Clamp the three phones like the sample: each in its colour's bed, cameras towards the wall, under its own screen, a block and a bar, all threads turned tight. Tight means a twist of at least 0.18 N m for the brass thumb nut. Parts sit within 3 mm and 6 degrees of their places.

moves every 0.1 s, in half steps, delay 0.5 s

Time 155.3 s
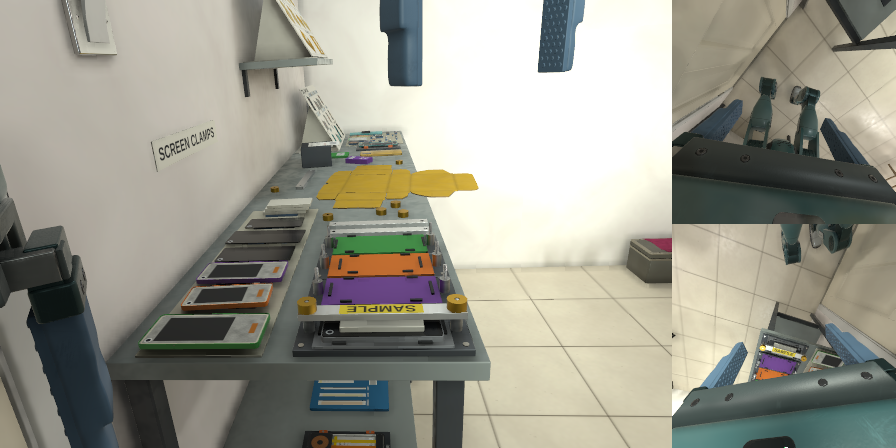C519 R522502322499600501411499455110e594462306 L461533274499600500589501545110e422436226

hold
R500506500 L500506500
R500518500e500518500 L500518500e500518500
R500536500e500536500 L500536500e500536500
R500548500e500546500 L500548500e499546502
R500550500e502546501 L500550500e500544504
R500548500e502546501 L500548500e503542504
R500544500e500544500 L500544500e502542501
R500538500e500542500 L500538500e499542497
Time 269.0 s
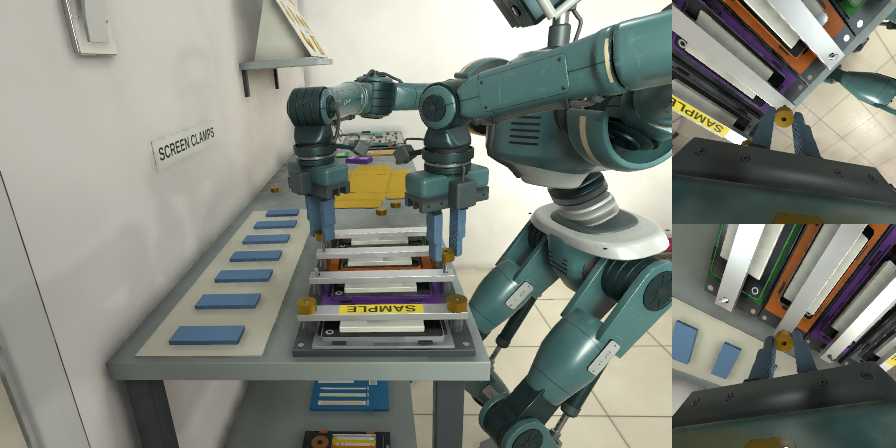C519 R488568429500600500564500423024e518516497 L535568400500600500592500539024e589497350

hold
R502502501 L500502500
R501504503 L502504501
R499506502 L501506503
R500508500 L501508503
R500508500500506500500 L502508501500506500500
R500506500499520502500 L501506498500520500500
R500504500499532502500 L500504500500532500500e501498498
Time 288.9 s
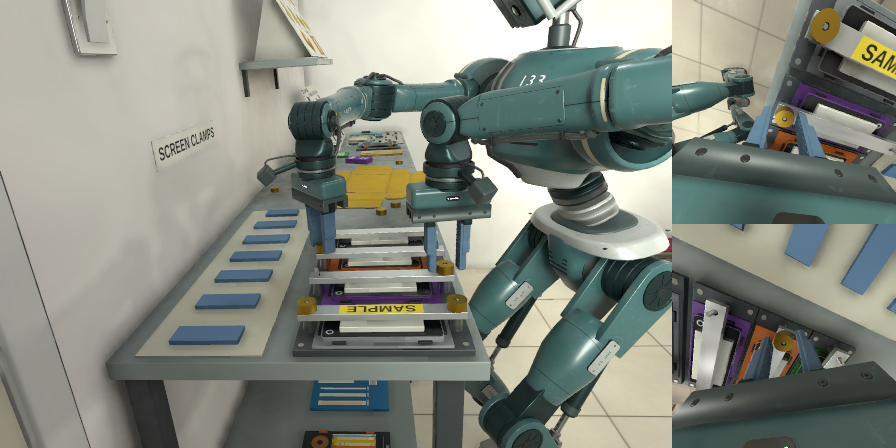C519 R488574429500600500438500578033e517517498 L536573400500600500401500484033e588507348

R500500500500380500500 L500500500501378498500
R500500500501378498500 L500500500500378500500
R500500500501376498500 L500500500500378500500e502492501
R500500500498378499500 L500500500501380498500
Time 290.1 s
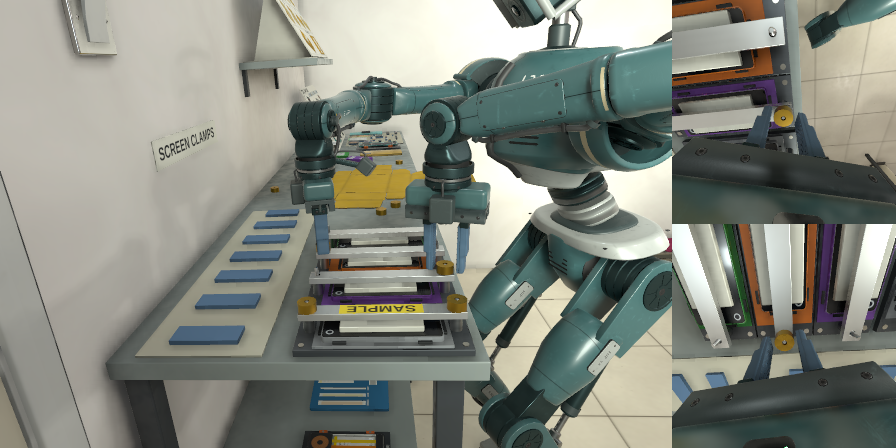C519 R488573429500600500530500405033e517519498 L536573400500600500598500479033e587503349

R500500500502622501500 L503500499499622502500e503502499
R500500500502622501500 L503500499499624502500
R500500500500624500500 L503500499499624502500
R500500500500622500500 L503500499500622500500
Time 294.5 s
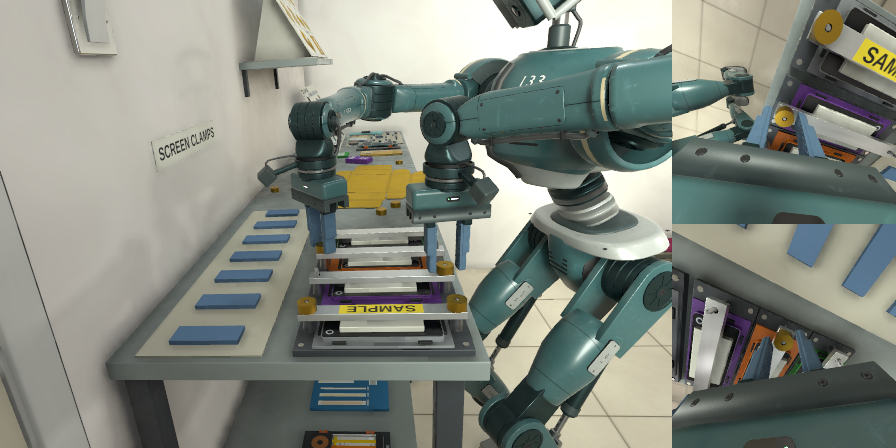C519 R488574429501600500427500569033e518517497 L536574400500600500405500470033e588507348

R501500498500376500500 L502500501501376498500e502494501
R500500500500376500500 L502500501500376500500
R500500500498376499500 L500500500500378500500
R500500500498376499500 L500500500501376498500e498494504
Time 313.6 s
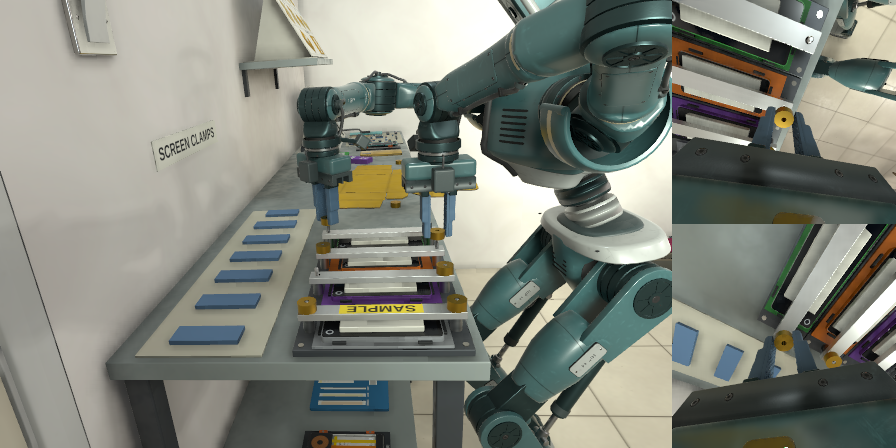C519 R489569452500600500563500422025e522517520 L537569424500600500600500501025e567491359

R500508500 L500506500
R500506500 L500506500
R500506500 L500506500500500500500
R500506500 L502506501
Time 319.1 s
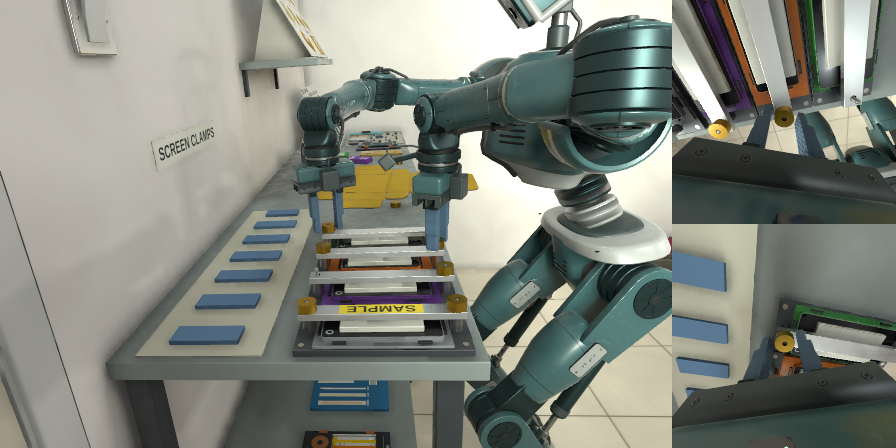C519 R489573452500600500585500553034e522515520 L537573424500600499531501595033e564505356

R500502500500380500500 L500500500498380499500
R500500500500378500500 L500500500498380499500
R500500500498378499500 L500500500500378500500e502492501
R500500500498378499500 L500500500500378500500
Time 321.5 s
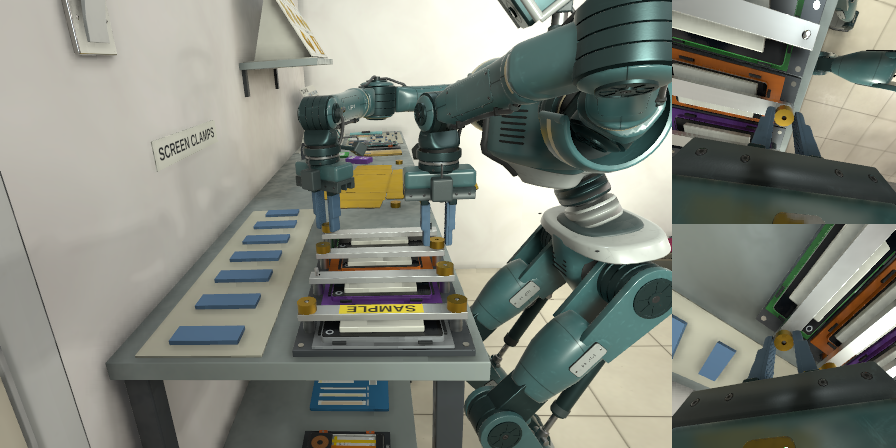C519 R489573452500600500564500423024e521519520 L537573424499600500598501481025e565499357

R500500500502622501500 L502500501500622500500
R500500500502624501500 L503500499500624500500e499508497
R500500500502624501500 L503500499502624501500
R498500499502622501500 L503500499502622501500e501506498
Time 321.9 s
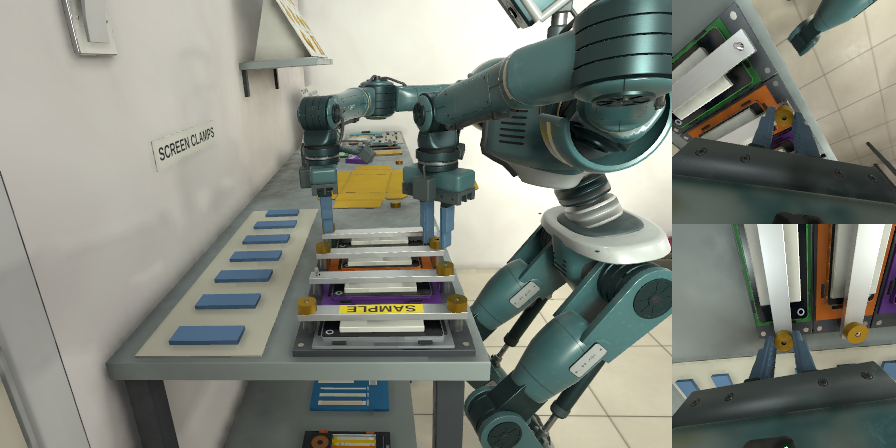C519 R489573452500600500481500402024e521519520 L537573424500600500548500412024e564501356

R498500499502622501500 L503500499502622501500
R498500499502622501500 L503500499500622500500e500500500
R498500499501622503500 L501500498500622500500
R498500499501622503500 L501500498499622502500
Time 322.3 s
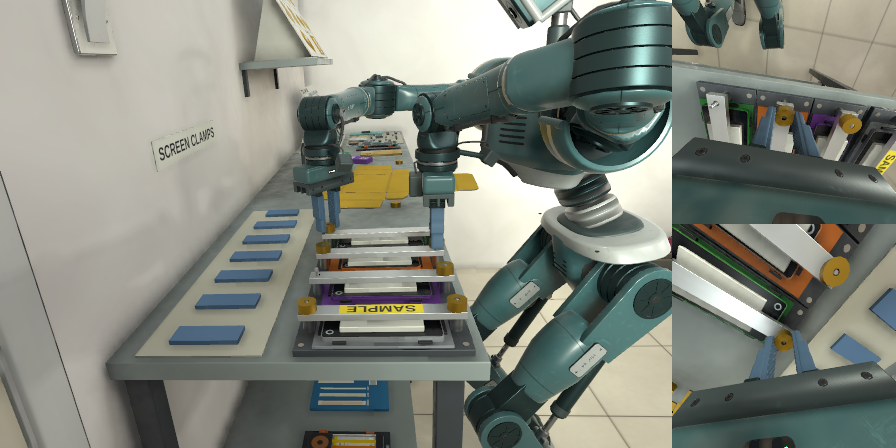C519 R490573452500600500418500443024e521519520 L537573424500600500473500404024e564502356

R498500499501622503500 L501500498501622503500e501506498
R498500499502622501500 L501500498500622500500
R498500499502622501500 L502500501500622500500
R498500499502624501500 L502500501500622500500e498504499
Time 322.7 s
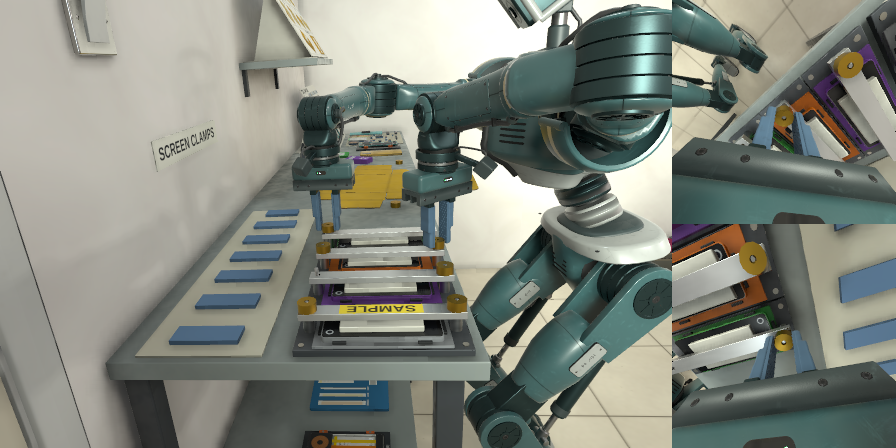C519 R490573452501600500407501537024e521518520 L537573424500600500405500470024e564504356

R498500499501624503500 L501502498502624501500
R498500499502622501500 L501500498502624501500
R497500501502622501500 L501500498502622501500e501506498
R497500501502624501500 L501500498499622502500
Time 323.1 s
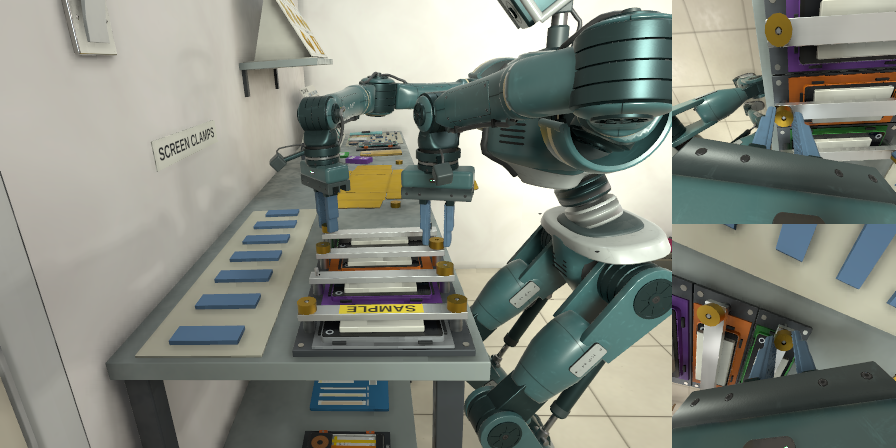C519 R490573452501600500470501595024e521517520 L537573424500600500416500555023e564505355

R497500501502622501500 L501500498501620503500e502502501
R497500501502622501500 L501500498502622501500
R497500501502614501500e502488496 L501500498500614500500
R497500501502572501500 L501500498499574502500
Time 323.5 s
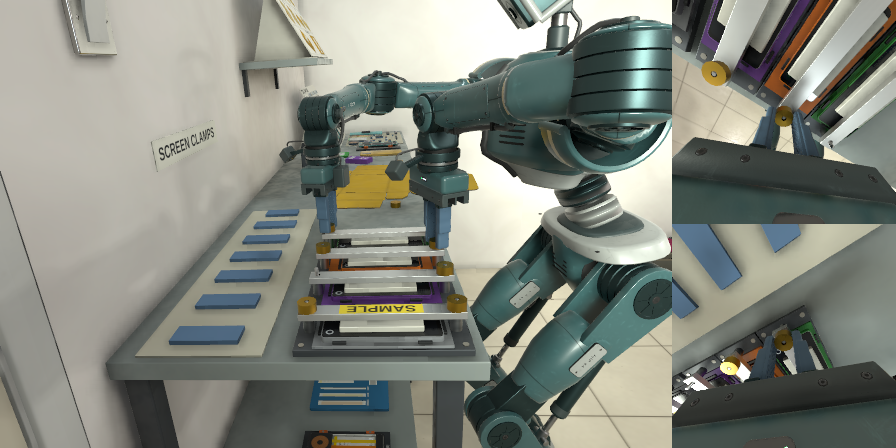C519 R490573452501600499546500589024e522516520 L537573424500600500479500598023e564506355

R499500502502528501500
R499500502502506501500
hold
hold
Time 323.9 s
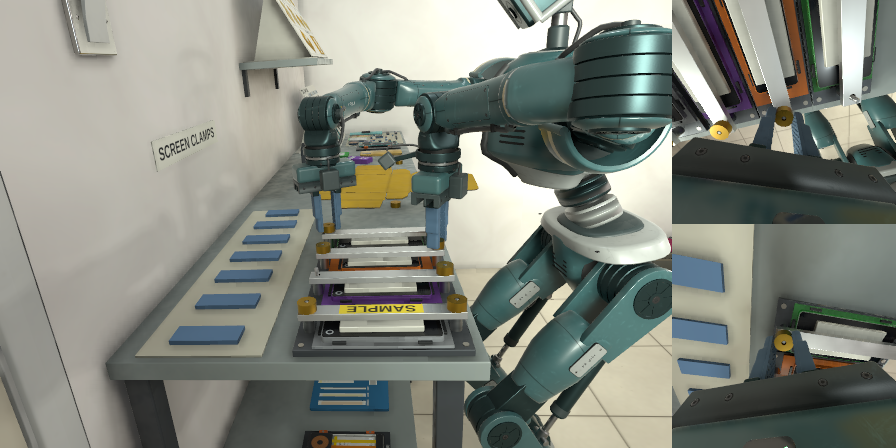C519 R490573452500600499599500510023e522514520 L537573424500600500570500571023e564508355

L500500500500500500500
hold
hold
hold
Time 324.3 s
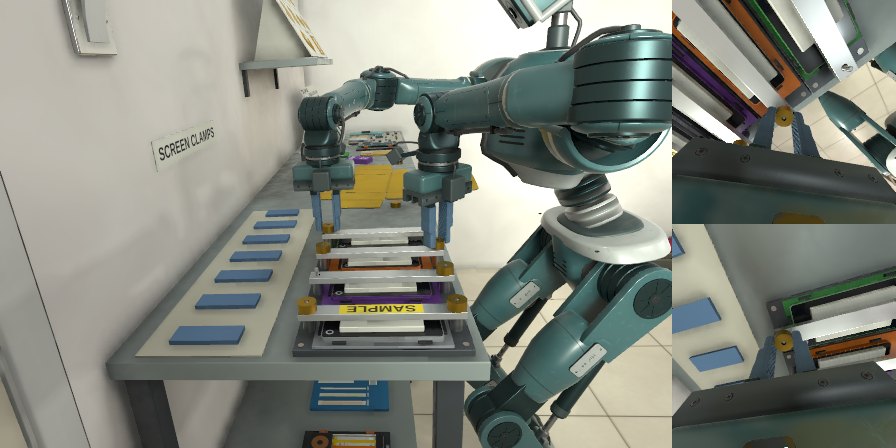C519 R490573452500600499599500488023e522514520 L537573424499600500584500554023e564508355

R499500502500450500510 L500500500498450499510
R499500502500400500500 L501500498499402497500
R500500500500380500500 L500500500499380497500e500494500
R501500498500378500500 L500500500500378500500
R501500498500378500500 L500500500500378500500e503488504
R500500500500378500500 L500502500501378498500
R500500500500376500500 L500500500499376497500
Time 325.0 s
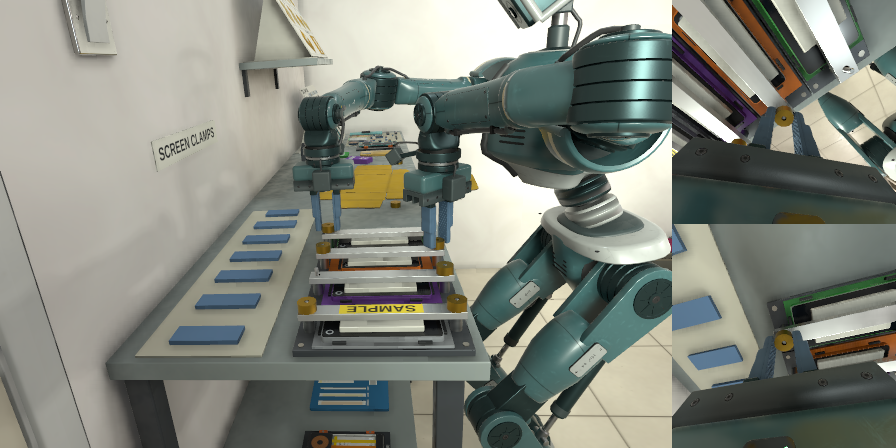C519 R489573452500600499599500511033e522514520 L537573424500600500570500572033e563508355

R500500500500378500500 L500500500499378497500
R500500500500378500500 L500500500498378499500e499494502
R501500498500378500500 L500500500500378500500
R501500498498378499500 L500500500500378500500e502492501
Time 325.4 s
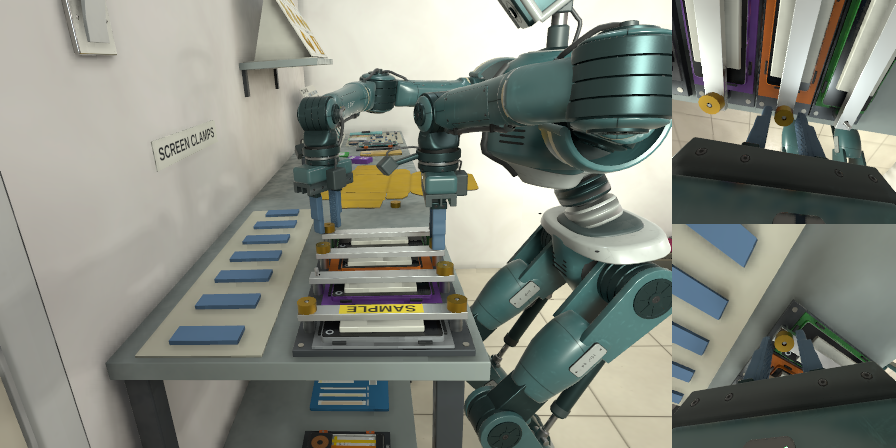C519 R489573452500600500564500577033e522515520 L537573424500600500501500600033e564506355

R500500500499378497500 L500500500501378498500
R499500502500376500500 L500500500501378498500
R500502500500378500500 L500500500499378497500e501492503
R500500500498378499500 L500500500498378499500
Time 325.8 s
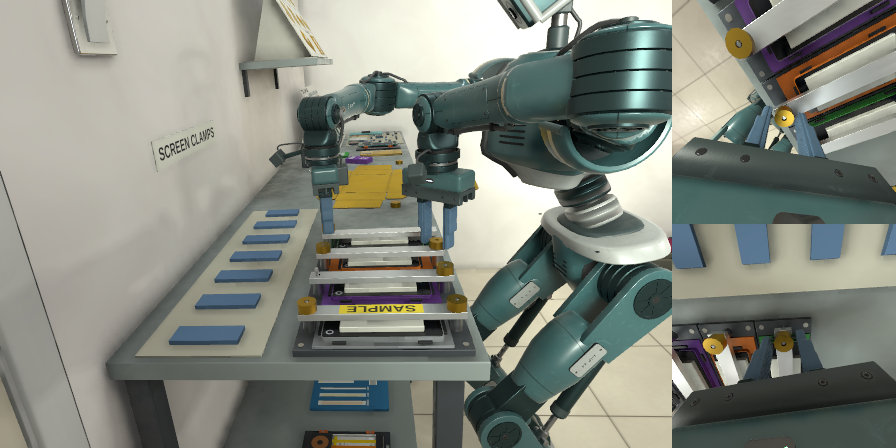C519 R489573452500600500480500598033e522517520 L537573424500600500422501563033e564506355

R500500500498378499500 L499500502498378499500
R500500500500378500500 L500500500500378500500e502490501
R500500500500378500500 L500500500501378498500
R500500500500378500500 L500500500499378497500
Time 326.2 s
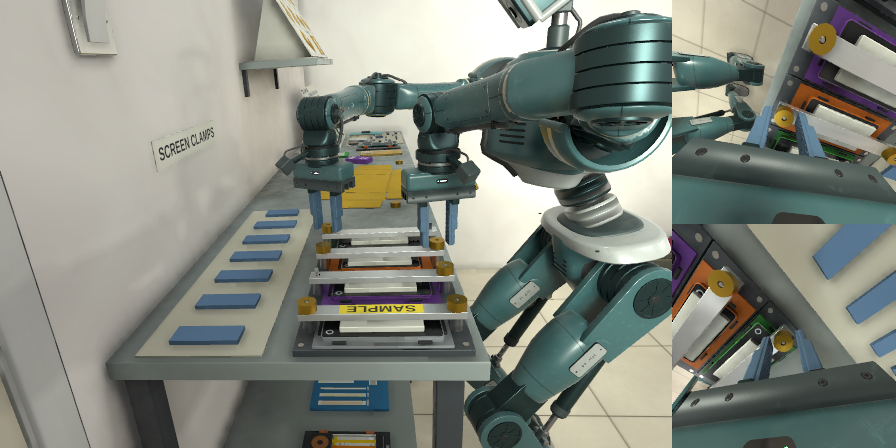C519 R489573452500600500411500546033e521518520 L537573424500600500402500480033e564505355

R500500500500378500500 L500500500499378497500e501492503
R500500500501376498500 L500500500498378499500
R500500500499376497500 L500500500498378499500
R500500500498378499500 L500500500500378500500e501490503
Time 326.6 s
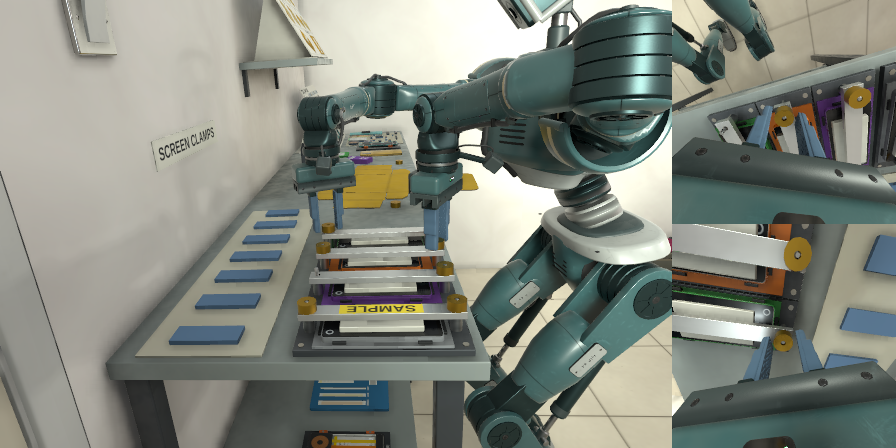C519 R489573452500600500413500451033e521518520 L537573424500600500464500407033e564502356

R500500500498380499500 L500500500500378500500
R500500500500380500500 L500500500499380497500
R500500500500394500480 L500500500499396497480e498492504
R500500500500476500500 L500500500500476500500
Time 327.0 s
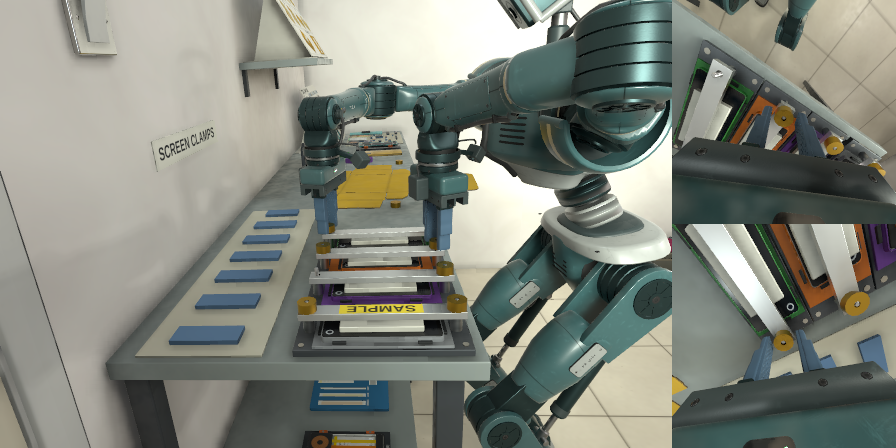C519 R489573452500600501484501401033e521519520 L537573424500600500549500413033e564501356

R500500500500566500500 L500498500501564503500
R498500499502614501500 L500500500502612501500e501506498
R498500499502622501500 L500500500500622500500
R498500499502622501500 L500500500499622502500
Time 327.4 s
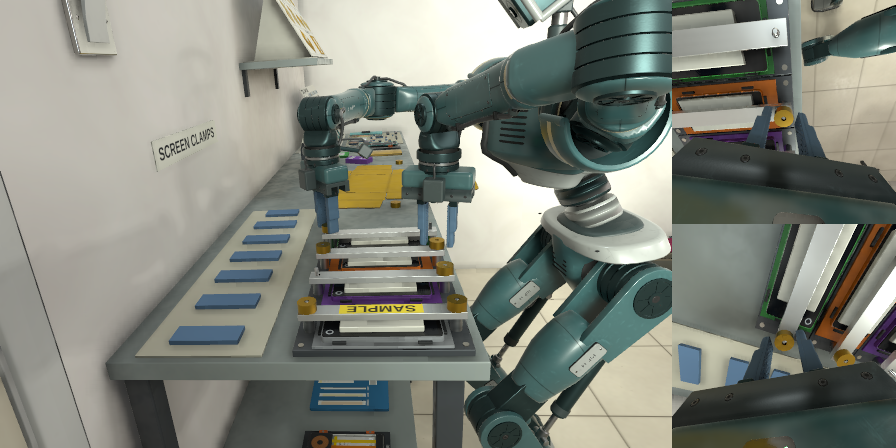C519 R489573452500600500565500424033e521520520 L537573424500600500598500481033e564500357

R498500499501622503500 L500500500501622503500e502508496
R498500499501622503500 L500500500501624503500
R498500499502622501500 L500500500502622501500
R498500499500622500500 L500500500502622501500e502506496
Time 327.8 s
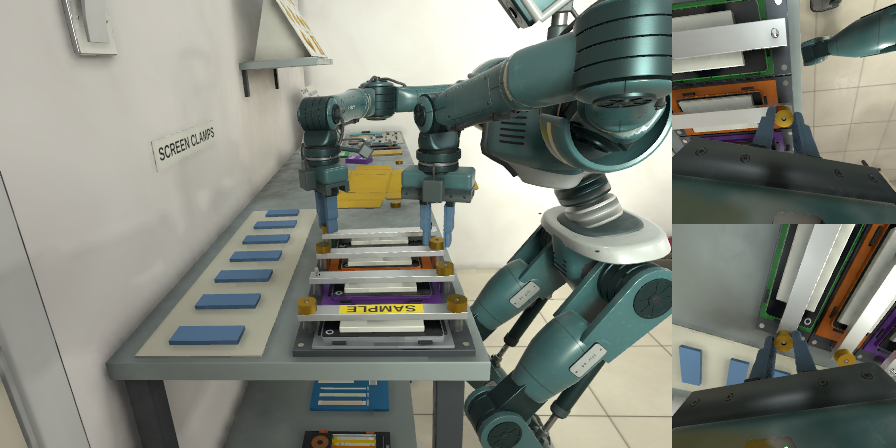C519 R490573452500600500526500403024e521519520 L537573424500600500581500441023e564500357

R498500499502622501500 L500500500502622501500
R498500499502622501500 L500500500502622501500
R498500499501622503500 L500500500502622501500e502506496
R498500499501622503500 L500500500502622501500
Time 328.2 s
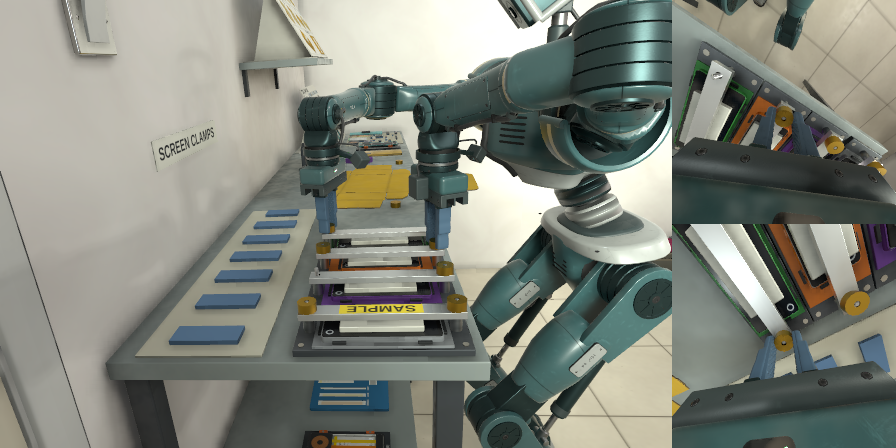C519 R490573452500600500451500413024e521519520 L537573424500600500516500401023e564502356

R498500499501622503500 L500500500502622501500
R498500499502622501500 L500500500502622501500e501504498
R498500499502622501500 L500500500502622501500
R498500499501622503500 L500500500502622501500
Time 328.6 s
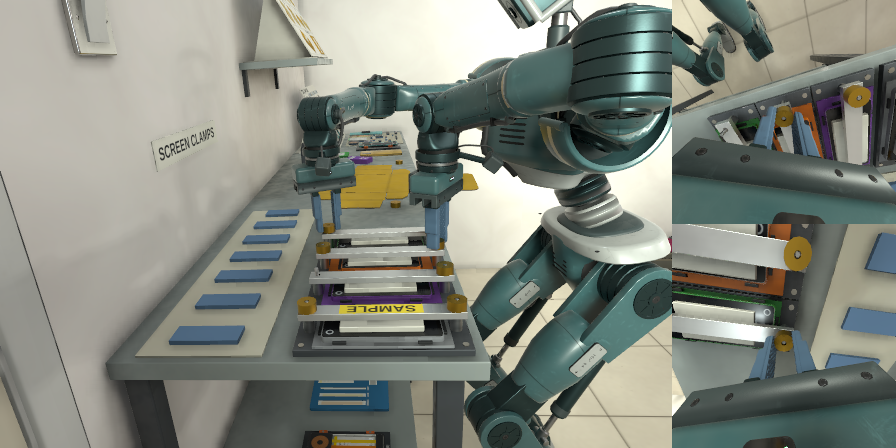C519 R490573452501600500400501494024e521518520 L537573424500600500426500433023e564504356

R498500499501622503500 L500500500502622501500e501504498
R498500499502624501500 L500500500502622501500
R498500499502622501500 L500500500501622503500
R498500499502622501500 L500500500501622503500e502506496
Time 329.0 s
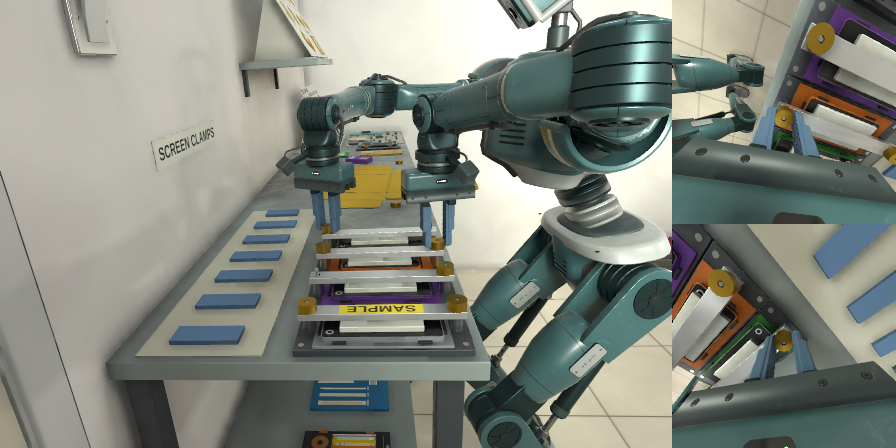C519 R490573452501600500432501573024e521518520 L537573424501600500401501515023e564505356

R498500499502622501500 L502500501502622501500
R497500501502622501500 L502500501502624501500e502504496
R497500501502622501500 L500500500502624501500
R497500501502624501500 L500500500502622501500e504502497
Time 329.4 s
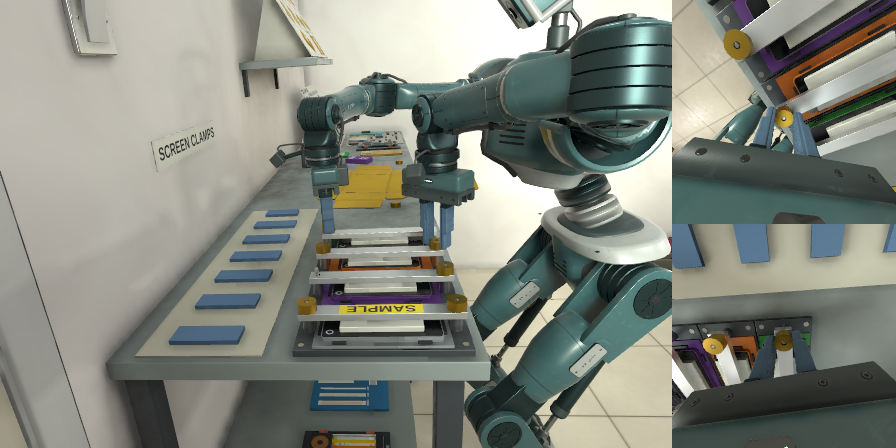C519 R490573452501600499503501600023e521517520 L537573424501600499440501580023e563506355

R498500499502616501500 L500500500502614501500
R498500499502574501500 L501500498500574500500
R498500499502528501500 L501500498500528500500
hold
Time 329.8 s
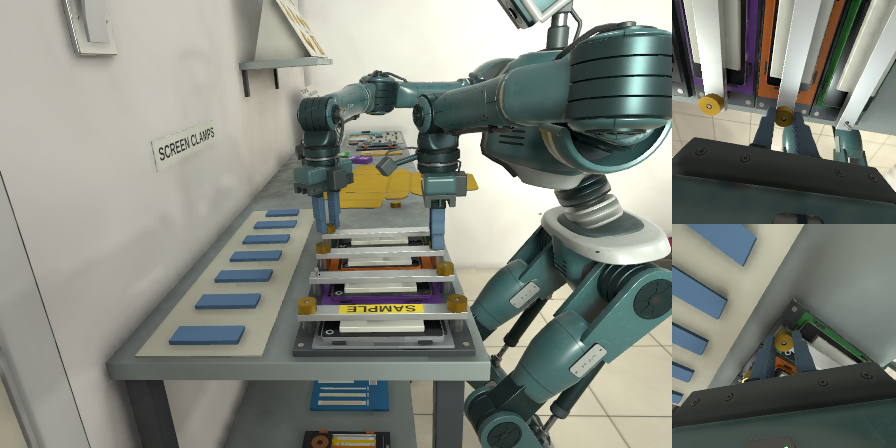C519 R490573452500600499585500553023e522516520 L537573424500600499534501594023e563507355

hold
R497500501500450500510 L500500500500450500510
R499500502500400500500 L500500500500402500500e500494500
R500500500500378500500 L501500498499378497500
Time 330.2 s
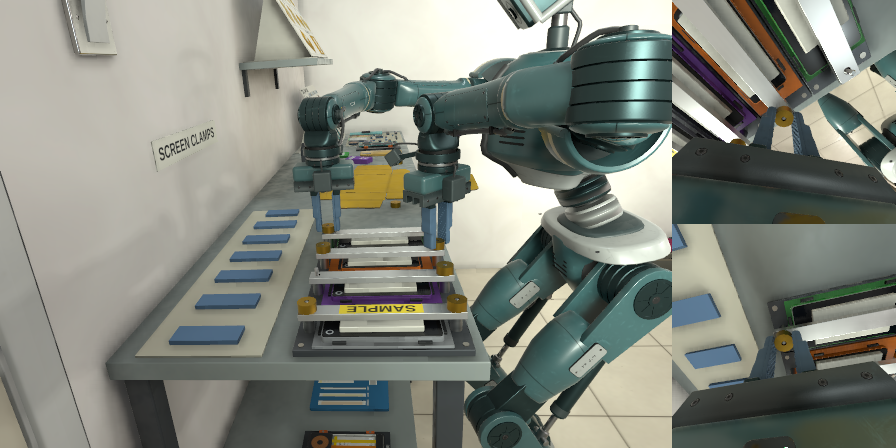C519 R490574452500600500600500491023e522515520 L537573424500600500583500555023e563508355

R501500498500378500500 L501500498499378497500
R501500498500378500500 L501500498499376497500e502492501
R500500500498378499500 L500500500500378500500
R499500502498378499500 L499498502500378500500
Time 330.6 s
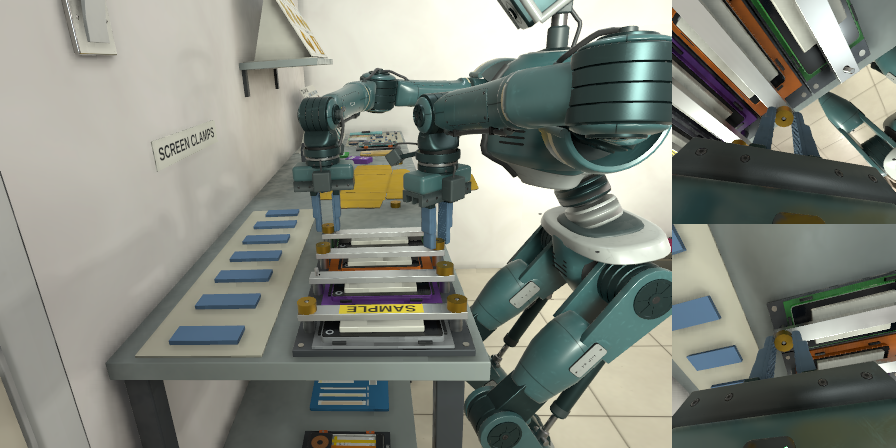C519 R489573452500600500600500501027e522515520 L537573424500600500577500563023e563508355

R500500500500378500500 L499498502501378498500e501492503
R501500498500378500500 L500500500501378498500
R500500500500376500500 L500500500498378499500
R499500502498378499500 L500500500499378497500e499496502
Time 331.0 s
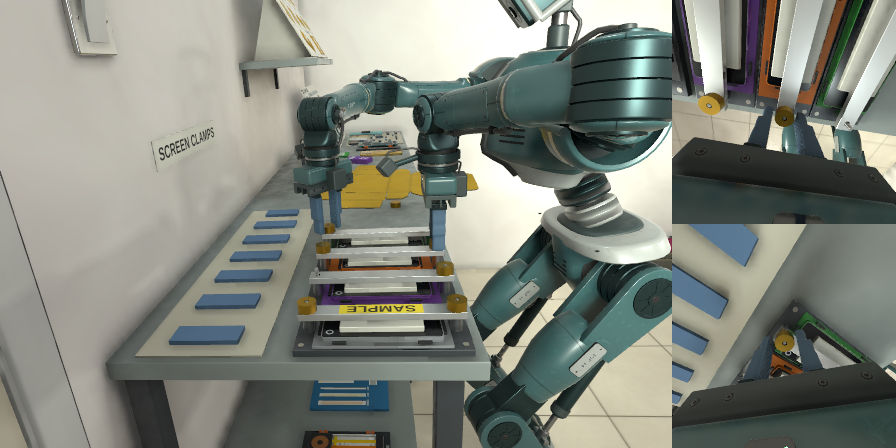C519 R489573452500600500563500578033e522516520 L537574424500600500500500600033e563507355

R500500500498378499500 L500500500501378498500
R500500500500378500500 L500500500500378500500e504490502
R501500498500378500500 L502500501498378499500
R500500500498378499500 L500500500499378497500
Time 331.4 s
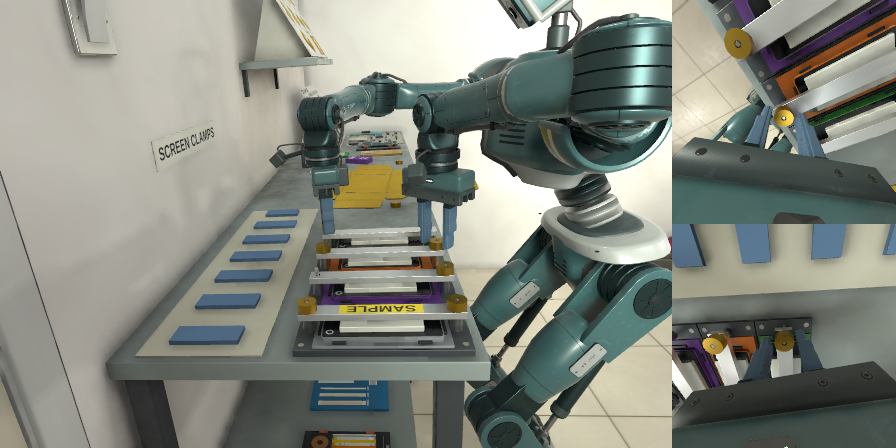C519 R489573452500600500469500595033e521518520 L537573424500600500416500555033e564505355

R500500500498378499500 L500500500501378498500e502494501
R500502500500378500500 L500500500500378500500
R500500500500378500500 L500500500498378499500
R500500500500378500500 L500502500499378497500e501490503
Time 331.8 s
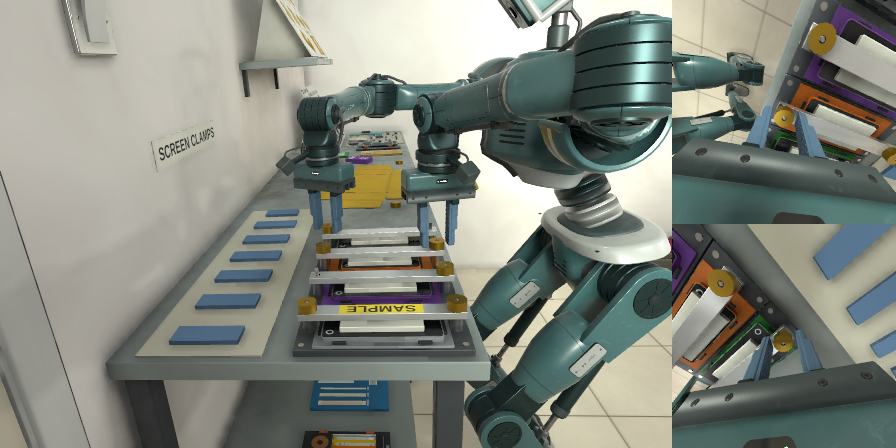C519 R489573452500600500407500536033e521518520 L537573424500600500405500469033e564504356

R500500500500378500500 L500500500501378498500
R500500500500378500500 L500498500500378500500
R500498500498380499500 L500500500498378499500
R500500500499378497500 L500500500499378497500e497488505
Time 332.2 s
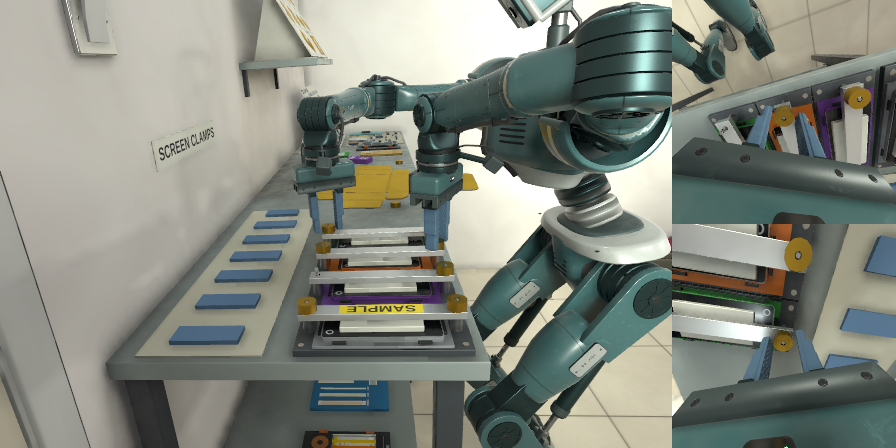C519 R489574452500600500413500450033e521519520 L537573424500600500464500407033e564503356

R500500500500378500500 L500500500499378497500
R500500500500380500500 L500500500500380500500
R500500500500394500480 L500502500500396500480e501492503
R500500500500476500500 L500500500500476500500
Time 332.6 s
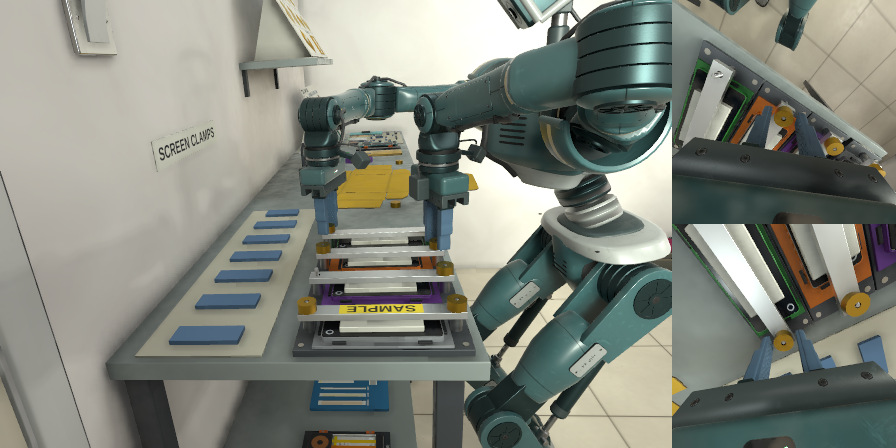C519 R489574452499600500484500401033e521520520 L537573424499600501549501413033e564502356

R500500500500566500500 L500500500500564500500
R500500500500612500500 L500500500500612500500
R500500500502620501500 L500500500500622500500e499506497
R500500500502624501500 L500500500501624503500
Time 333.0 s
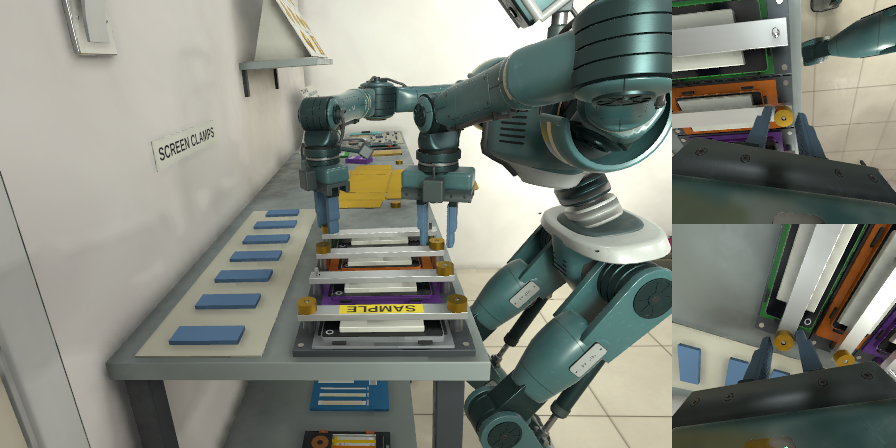C519 R489573452500600500565500424033e521520520 L537573424499600500598501482033e564500357

R500500500502624501500 L500500500501624503500
R500500500502624501500 L500500500502622501500e501504498
R500500500502622501500 L500500500502622501500
R500500500502620501500 L500500500501622503500
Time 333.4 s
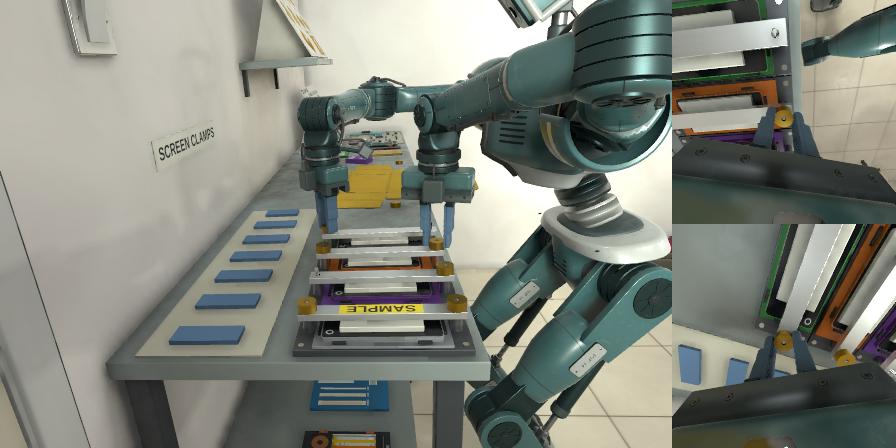C519 R489573452500600500527500404024e521520520 L537573424500600500581500442023e564501356

R500500500502624501500 L500500500501624503500e501508498
R500500500502622501500 L500500500502622501500
R498500499500622500500 L500500500502620501500
R498500499502622501500 L500500500502622501500e500502500
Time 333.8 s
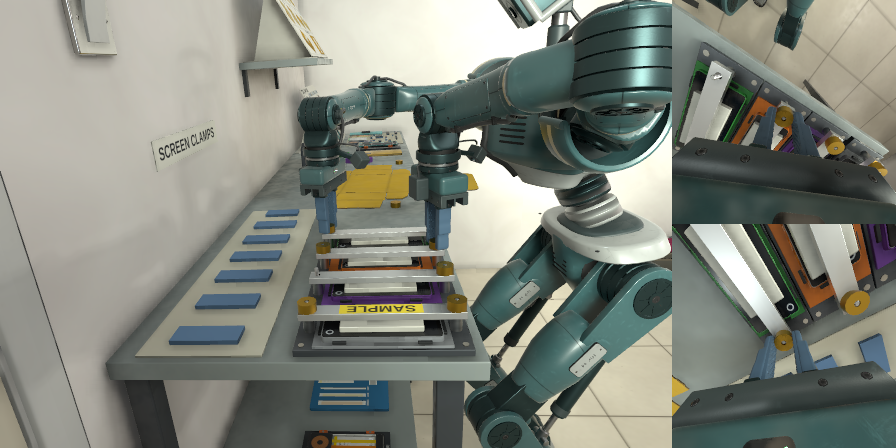C519 R490573452500600500442500419023e521519520 L537574424500600500506500400023e564502356

R498500499502622501500 L500500500502622501500
R498500499502624501500 L500500500501624503500
R498500499501622503500 L502500501501622503500
R498500499501622503500 L502500501502622501500e500500500
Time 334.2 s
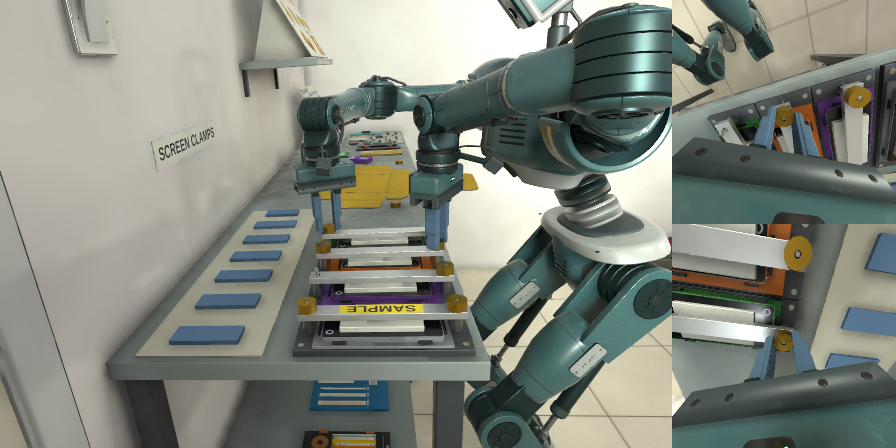C519 R490574452500600500400500494023e521519520 L537574424500600500426500433023e564504356

R498500499501622503500 L502500501502622501500
R498500499502622501500 L502500501502622501500
R498500499502622501500e502486496 L502500501502622501500
R497500501502622501500 L502500501502624501500e501504498
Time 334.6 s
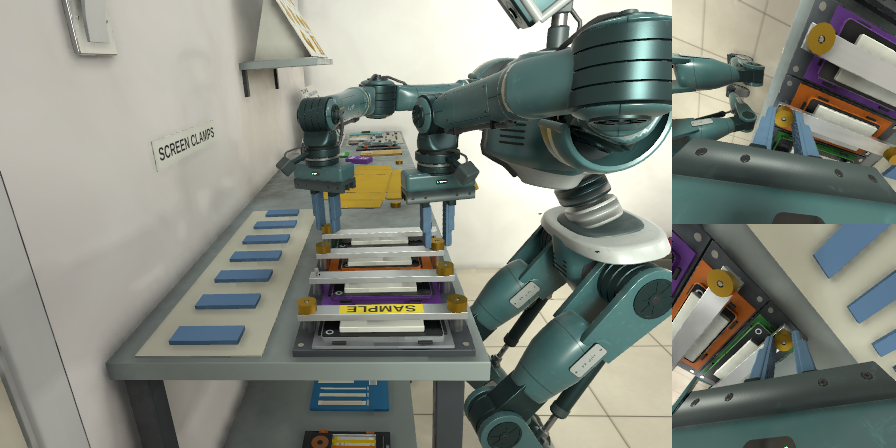C519 R490574452501600500432501573024e521518520 L537574424500600500401500514023e564506355

R497500501502624501500 L502500501501624503500
R497500501502624501500 L502500501501622503500
R497500501502622501500 L502500501502622501500e501506498
R497500501502622501500 L503500499500622500500
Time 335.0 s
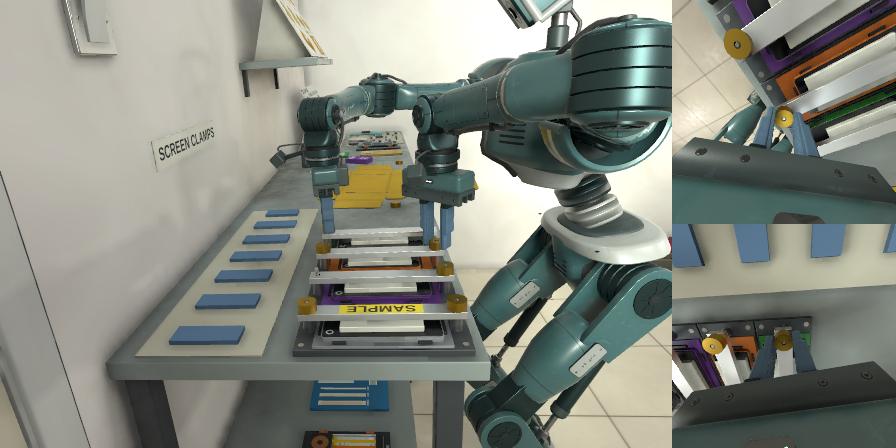C519 R490574452501600500513500599024e521517520 L537574424500600500448501586023e563506355

R497500501502614501500 L503500499500614500500e501502498
R499500502502572501500 L501500498500572500500
R499500502502528501500 L501500498500528500500
hold
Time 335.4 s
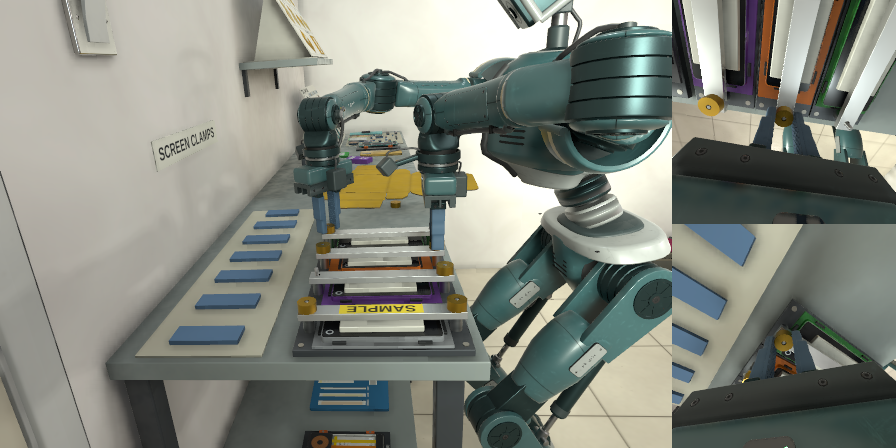C519 R490574452500600499586500552023e522515520 L537574424499600500534501594023e563508355

hold
R499500502502450501510 L501500498500450500510
R499500502500400500500 L501500498500400500500e502496501
R500500500500378500500 L502500501499376497500
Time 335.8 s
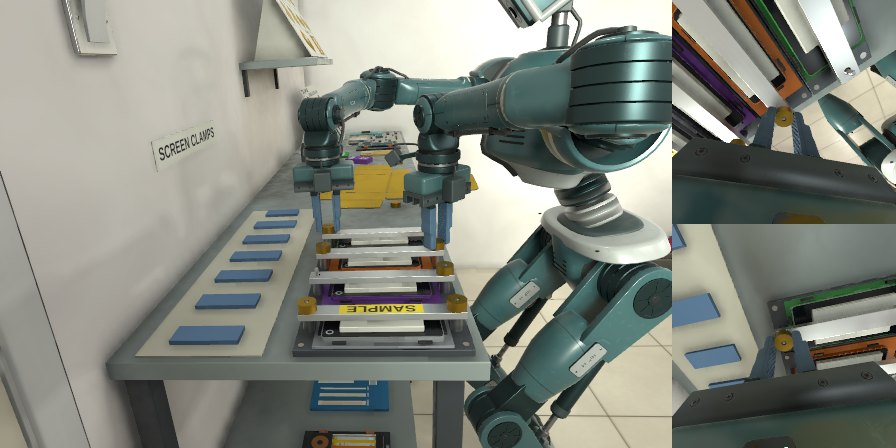C519 R490574452500600499600500491023e522514520 L537574424500600500583500555023e563508355

R501500498500376500500 L500500500499376497500e498492504
R500500500500376500500 L500500500501376498500
R500500500500378500500 L500500500500376500500e502494501
R500500500500376500500 L500500500498376499500
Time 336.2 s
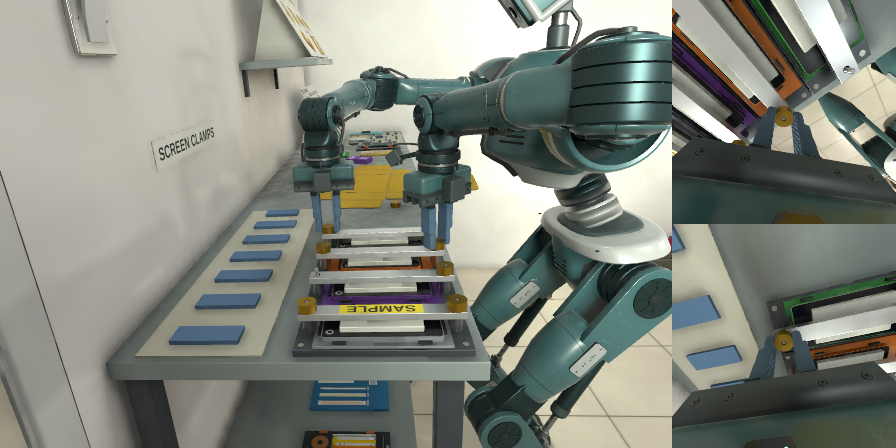C519 R489574452500600500599500512030e522514520 L537574424500600500570500571028e564508355

R501502498500376500500 L500500500499378497500e501490503
R500502500500376500500 L500500500501376498500
R500500500498376499500 L500500500500376500500
R500498500498378499500 L500498500498378499500e500496500
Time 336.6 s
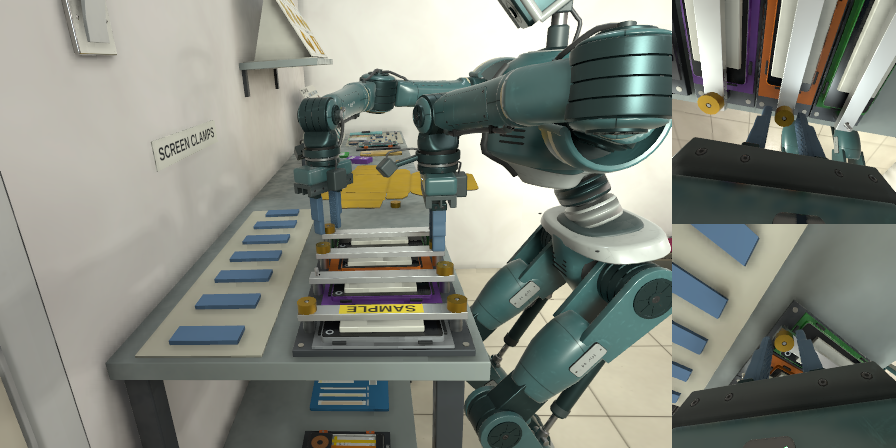C519 R489574452500600500562500578033e522516520 L537574424500600500499500600033e563507355

R500500500500376500500 L500500500498376499500
R500500500500378500500 L500500500500376500500e502492501
R500500500500376500500 L500500500501376498500
R500500500498378499500 L500500500501378498500e504490502
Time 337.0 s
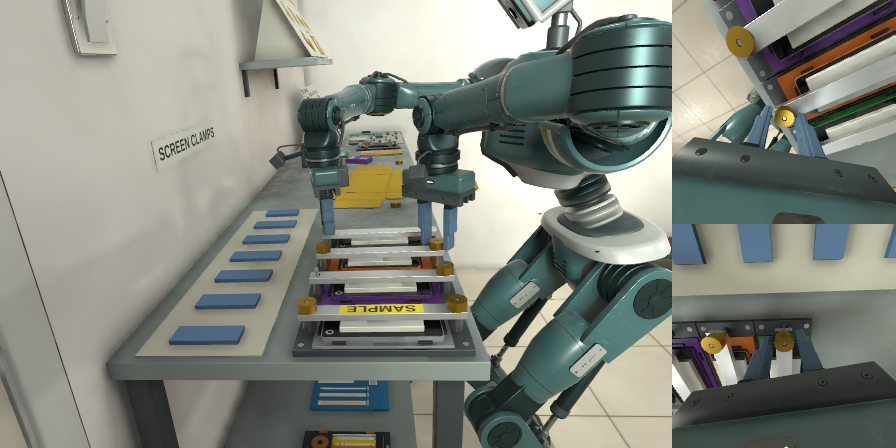C519 R489574452500600500466500594033e521517520 L537574424501600500415500552033e564506355

R500500500499376497500 L500500500499378497500
R500500500500376500500 L500500500498376499500
R500500500500376500500 L500500500498376499500e499494502
R500500500500376500500 L500500500500376500500
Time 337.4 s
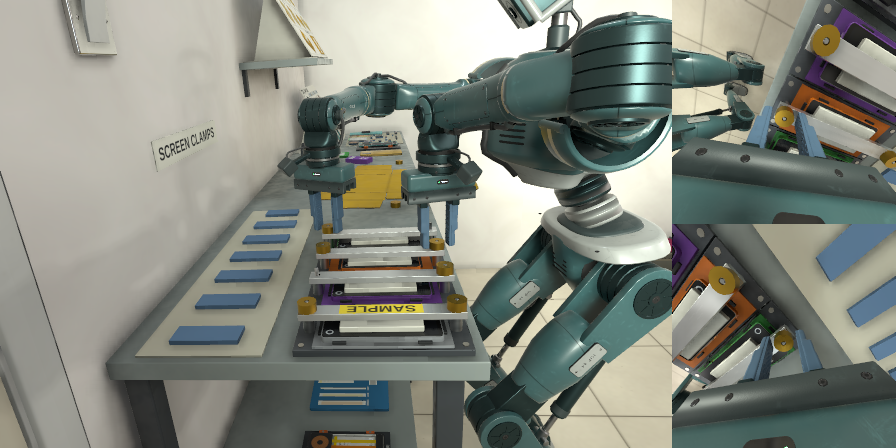C519 R489574452500600500410500543033e521518520 L537574424500600500403500477033e564505355

R500500500500392500480 L499500502500392500480e501490503
R500500500500472500500 L500500500500470500500
R500500500500558500500 L500500500500552500500
R500500500500604500500 L500500500500596500500
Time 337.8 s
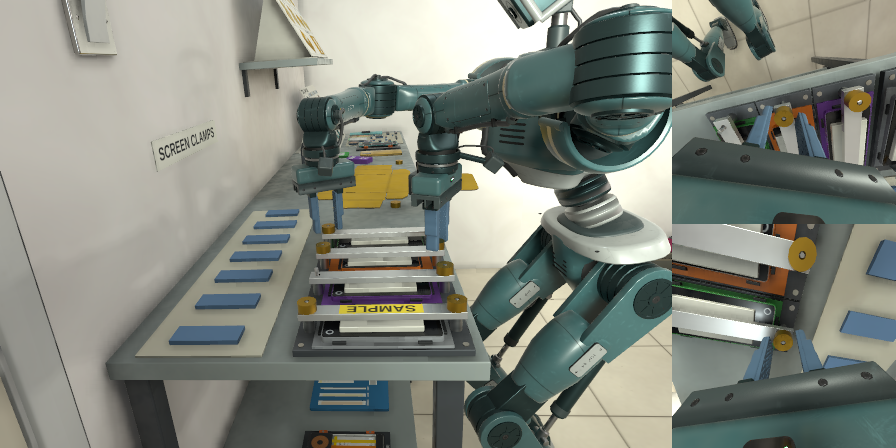C519 R490574452500600500415500447033e521519520 L537574424500600500467500406033e564503356

R500500500500612500500 L500500500500604500500e498502499
R500500500500612500500 L500500500502606501500
R500500500502612501500 L500500500502606501500
R498500499502612501500 L500500500502606501500e500504500
